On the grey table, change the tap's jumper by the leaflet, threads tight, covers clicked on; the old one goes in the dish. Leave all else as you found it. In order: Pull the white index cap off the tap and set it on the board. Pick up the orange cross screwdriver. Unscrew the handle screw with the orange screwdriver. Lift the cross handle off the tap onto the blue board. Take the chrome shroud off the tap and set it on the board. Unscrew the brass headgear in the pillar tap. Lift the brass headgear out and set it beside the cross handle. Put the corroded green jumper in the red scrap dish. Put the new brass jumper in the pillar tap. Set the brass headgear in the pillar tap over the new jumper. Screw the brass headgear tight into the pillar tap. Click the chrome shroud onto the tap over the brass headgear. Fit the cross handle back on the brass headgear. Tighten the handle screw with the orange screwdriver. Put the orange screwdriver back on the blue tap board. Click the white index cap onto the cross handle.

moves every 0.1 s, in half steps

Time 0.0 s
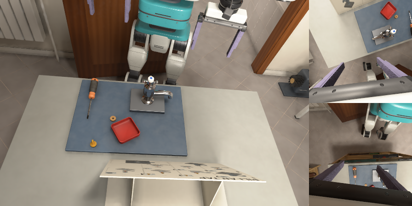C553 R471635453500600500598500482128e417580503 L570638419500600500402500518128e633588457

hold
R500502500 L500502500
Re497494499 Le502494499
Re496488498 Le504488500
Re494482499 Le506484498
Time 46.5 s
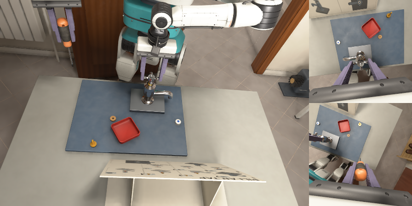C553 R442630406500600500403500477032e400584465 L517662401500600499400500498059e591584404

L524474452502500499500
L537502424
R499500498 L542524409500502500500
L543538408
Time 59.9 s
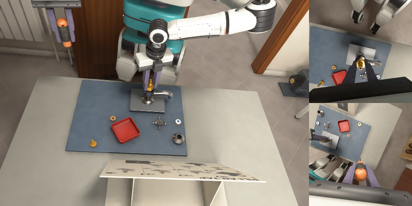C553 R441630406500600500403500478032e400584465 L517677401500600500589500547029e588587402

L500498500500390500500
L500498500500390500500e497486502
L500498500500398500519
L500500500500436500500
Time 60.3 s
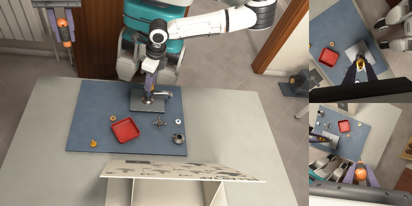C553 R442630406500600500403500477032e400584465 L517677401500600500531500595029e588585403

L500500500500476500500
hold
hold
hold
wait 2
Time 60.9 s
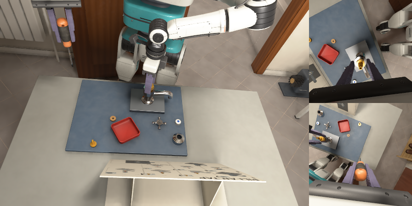C553 R442630406500600500403500477032e400584465 L516676401500600500527500596048e587584403

L500500500500548500500
L500500500500598500500
L502500499500614500500
L502498499500614500500e504504500
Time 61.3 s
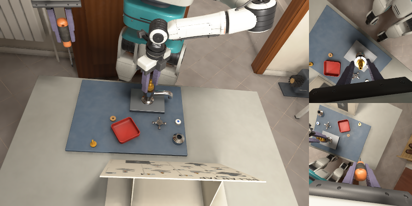C553 R442630406500600500403500477032e400584465 L517676401500600500575500566048e588587402

L500500500500612500500
L498500501500614500500
L500500500500614500500
L500500500500614500500e504504500
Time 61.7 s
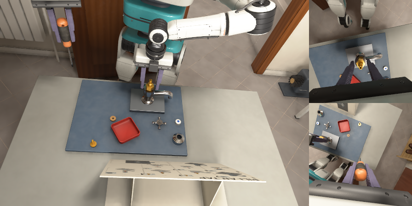C553 R442630406500600500403500477032e400584465 L517676401500600500599500485048e589588402

L500500500500614500500
L500500500500614500500
L500500500500612500500
L500500500500614500500e504506500
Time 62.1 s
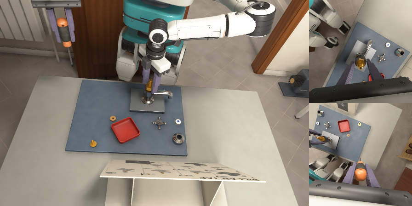C553 R442630406500600500403500477032e400584465 L517676401500600500552500415048e589590402

L500500500500614500500
L500500500500614500500
L500500500500614500500e500502500
L500500500500612500500
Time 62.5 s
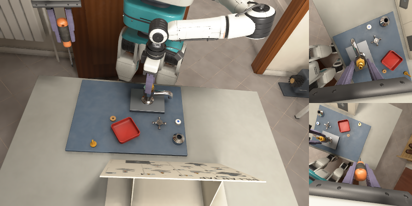C553 R442630406500600500403500477032e400584465 L517676401500600500467500405048e589591402

L500500500500612500500
L500500500500614500500
L500500500500614500500e500502500
L500500500500614500500
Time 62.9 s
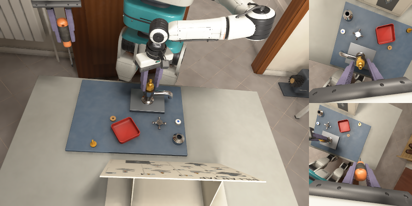C553 R442630406500600500403500477032e400584465 L517676401500600500407500464048e590592402

L500500500500614500500
L500500500500614500500
L500500500499614498500e497500499
L500500500499606498460
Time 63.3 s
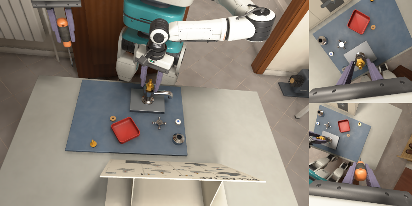C553 R442630406500600500403500477032e400584465 L517676401500600500412500548048e590594402

L500500500500564500460
L500500500500522500460
L500500500
hold
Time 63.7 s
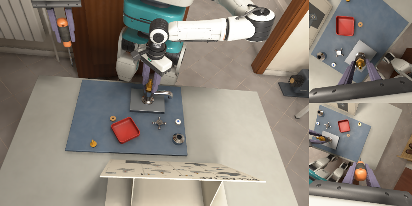C553 R442630406500600500403500477032e400584465 L517676401500600500430500572032e590594401

L500500500500498500468
hold
L500500500500500500500
hold
hold
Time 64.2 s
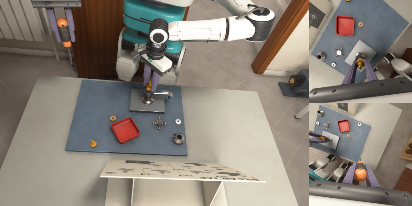C553 R442630406500600500403500477032e400584465 L517676401500600500430500571029e590594401

L500500500500452500500
L500500500500404500500
L500500500500388500500e500494500
L500500500500386500500
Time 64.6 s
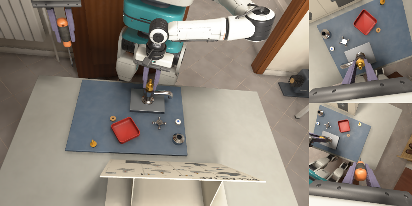C553 R442630406500600500403500477032e400584465 L517676401500600500401500511029e590593401

L500500500500386500500e498488501
L500500500501386502500
L500500500500386500500
L500500500500386500500
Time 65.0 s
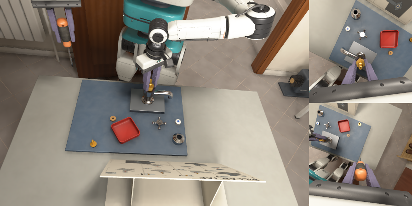C553 R442630406500600500403500478032e400584465 L517676401500600500428500431029e590592402

L500500500501386502500
L500500500500388500500e498490501
L500500500500388500500
L500500500500386500500
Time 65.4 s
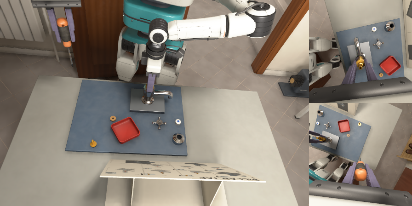C553 R442630406500600500403500477032e400584465 L517676401501600500506500400029e589591402

L500500500500386500500
L500500500498386501500e498492501
L500500500498386501500
L500500500500386500500e497486502
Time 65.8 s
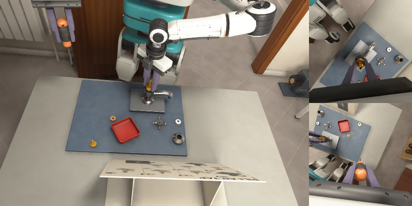C553 R442630406500600500403500477032e400584465 L517676401500600500580500441029e589589402

L500500500500386500500
L500500500500388500500
L500500500500388500500
L500500500500386500500
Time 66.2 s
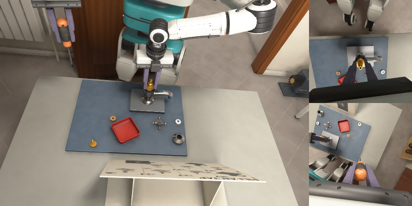C553 R442630406500600500403500477032e400584465 L517676401500600500597500523029e589587402

L500500500500386500500
L500500500500386500500e497486502
L500500500500386500500
L500500500500394500519
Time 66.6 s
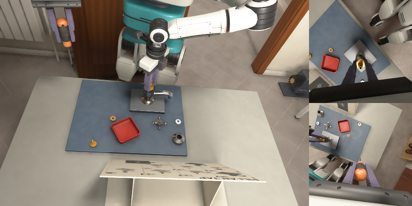C553 R442630406500600500403500477032e400584465 L517676401500600500546500589029e588585403

L500500500500434500500
L500500500500476500500
hold
hold
hold
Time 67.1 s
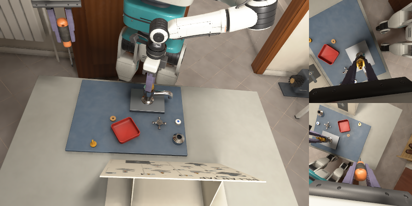C553 R442630406500600500403500477032e400584465 L517676401500600500527500596029e588585403

hold
hold
hold
hold
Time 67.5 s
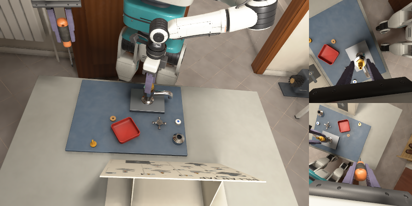C553 R442630406500600500403500477032e400584465 L517676401500600500527500596048e588585403

L500500500500548500500
L500500500500596500500
L500500500500612500500e502504499
L500500500500614500500
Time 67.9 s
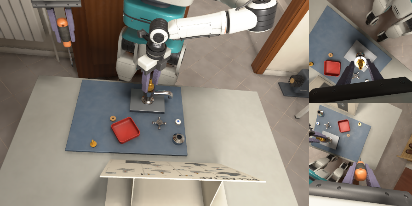C553 R442630406500600500403500477032e400584465 L517676401500600501575500566048e588586402

L500500500498614501500
L502500499498614501500
L500500500500614500500
L500500500500614500500e500502500
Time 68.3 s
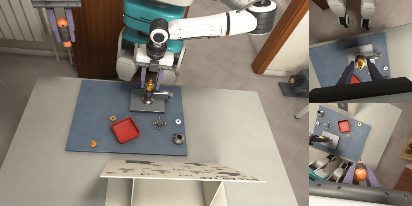C553 R442630406500600500403500477032e400584465 L517676401500600500599500484048e589588402

L500500500500614500500
L500500500500614500500
L500500500500614500500
L500500500498614501500
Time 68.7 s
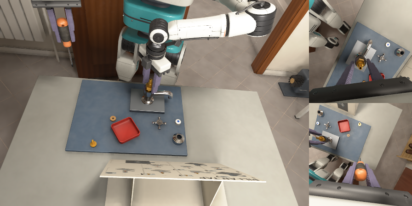C553 R442630406500600500403500477032e400584465 L517676401500600501551500414048e589590402

L500500500498614501500
L500500500500612500500e500502500
L500500500500612500500
L500500500500614500500
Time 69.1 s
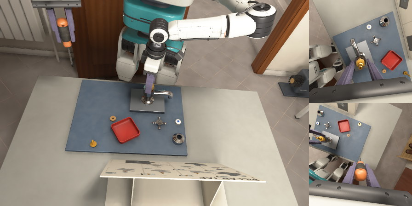C553 R442630406500600500403500477032e400584465 L517676401500600500467500405048e590591402

L500500500500614500500
L500500500499614498500e497500499
L500500500499614498500
L500500500500614500500
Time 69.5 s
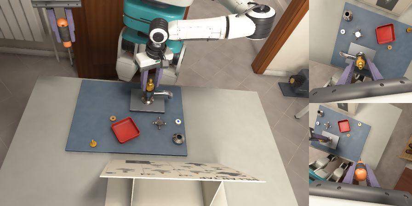C553 R442630406500600500403500477032e400584465 L517676401500600500406500465048e590592402

L500500500500614500500
L500500500500614500500e500500500
L500500500500612500500
L500500500500604500460
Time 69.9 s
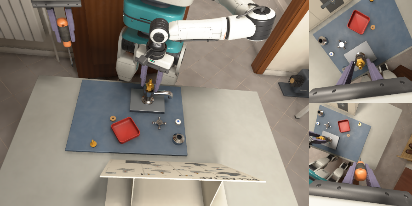C553 R442630406500600500403500477032e400584465 L517676401499600500413500549048e591593402

L500500500499566498460
L500500500499522498460
L500500500500504500462
L500500500
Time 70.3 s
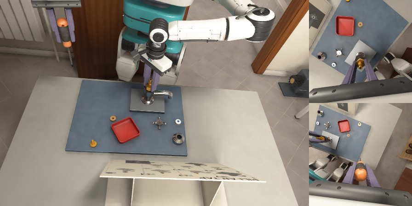C553 R441630406500600500403500477032e400584465 L517676401500600500431500572030e590594401

hold
hold
hold
L500500500500450500500
L500500500500402500500
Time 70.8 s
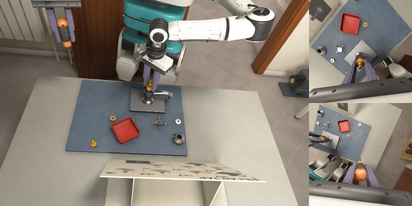C553 R442630406500600500403500477032e400584465 L517676401500600500414500552029e590594401

L500500500500388500500e496490500
L500500500500386500500
L500500500500386500500
L500500500500386500500
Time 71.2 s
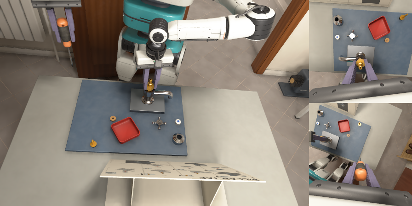C553 R442630406500600500403500477032e400584465 L517676401500600500405500468029e590593402

L500500500500386500500e503494501
L500500500500386500500
L500500500500386500500
L500500500500386500500e501490502
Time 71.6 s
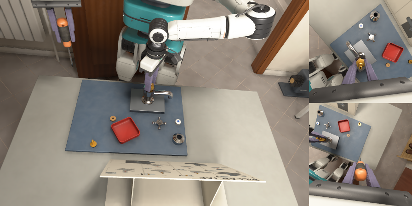C553 R442630406500600500403500477032e400584465 L517676401500600500464500407029e590592402

L500500500500386500500
L500500500500386500500
L500500500498386501500
L500500500498388501500e501488502
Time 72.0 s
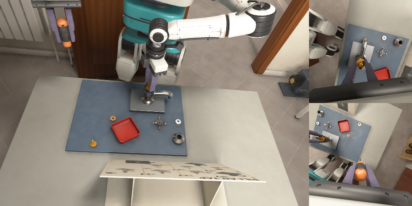C553 R442630406500600500403500477032e400584465 L517676401500600500548500412029e589590402

L500500500500388500500
L500500500500386500500
L500500500500386500500
L500500500500386500500e497488502
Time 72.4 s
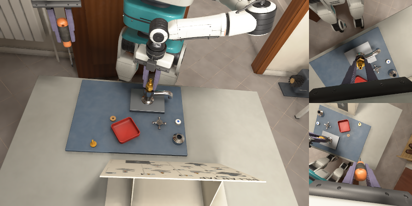C553 R442630406500600500403500477032e400584465 L517676401500600500598500480029e589589402

L500500500500386500500
L500500500500386500500
L500500500500386500500
L500500500500386500500e494486502
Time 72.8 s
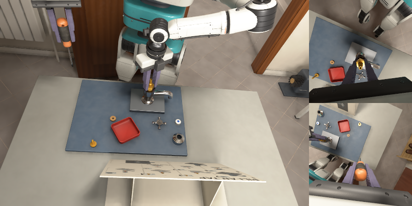C553 R442630406500600500403500477032e400584465 L517676401500600500578500562029e589587402

L500500500500386500500
L500500500500394500519
L500500500500434500500
L500500500500476500500
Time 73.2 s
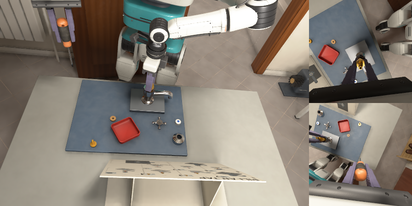C553 R442630406500600500403500477032e400584465 L517676401500600500527500596033e588584403

hold
hold
hold
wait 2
L500500500500546500500
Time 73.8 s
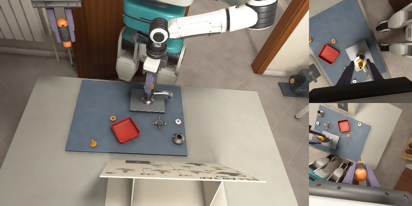C553 R442630406500600500403500477032e400584465 L517676401500600500527500596048e588584403

L500500500500592500500
L500500500500608500500
L500500500500610500500e500502500
L500500500500610500500
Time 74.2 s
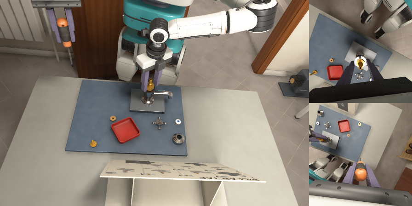C553 R442630406500600500403500478032e400584465 L517676401500600501586500551048e588586402

L500500500498608501500
L500500500498608501500
L500500500500610500500
L500500500500610500500
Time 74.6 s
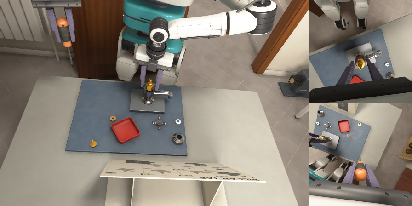C553 R442630406500600500403500477032e400584465 L517676401500600500595500470048e589588402

L500500500500608500500e497504499
L500500500500608500500
L499500498500610500500
L500500500500610500500
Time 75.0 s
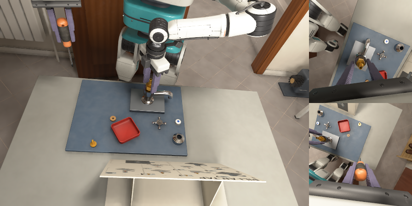C553 R442630406500600500403500477032e400584465 L516676401500600500541500409048e589590402

L502500499500608500500e504504500
L500500500500608500500
L500500500500610500500
L500500500500610500500
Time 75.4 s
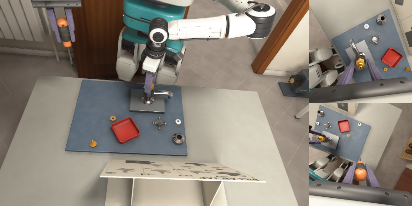C553 R442630406500600500403500477032e400584465 L517676401500600500460500408048e590592402

L500500500500608500500e503498501
L500500500500608500500
L500498500500602500460
L500500500500562500460
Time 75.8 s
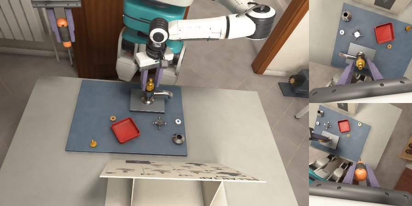C553 R441630406500600500403500478032e400584465 L517676401500600500406500466048e590592402

L500500500500522500460
hold
L500500500500500500460
L500500500500498500470
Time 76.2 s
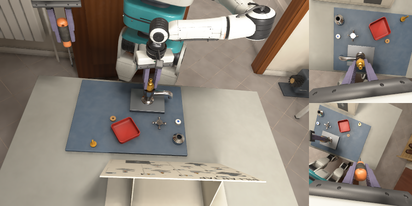C553 R442630406500600500403500477032e400584465 L517676401500600500403500476030e590593402

hold
hold
L500500500500456500500
L500500500500412500500
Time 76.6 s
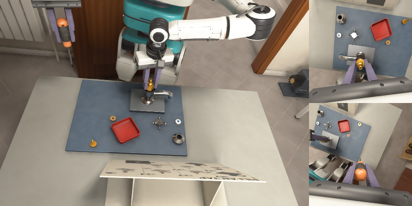C553 R442630406500600500403500477032e400584465 L517676401500600500408500462029e590593402

L500500500500400500500e498490501
L500500500500398500500
L500500500500398500500
L500500500500398500500
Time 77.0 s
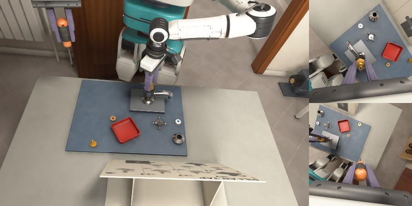C553 R442630406500600500403500477032e400584465 L517676401500600500461500408029e590591402

L500498500500398500500
L500498500500398500500e498488501
L500498500500398500500
L500498500500396500500
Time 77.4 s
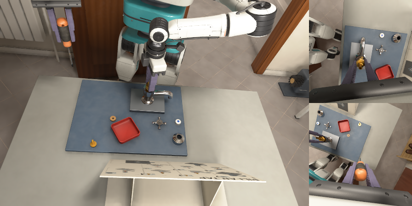C553 R442630406500600500403500477032e400584465 L517675401500600500537500407029e590590402

L500498500500396500500
L500498500500398500500e494490502
L500498500500398500500
L500498500500398500500
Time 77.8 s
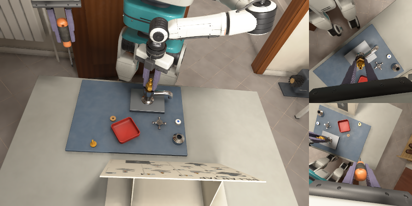C553 R441630406500600500403500478032e400584465 L517675401500600500592500461029e589588402

L500496500500398500500
L500496500500404500500e497488502
L500496500500440500500
L500500500
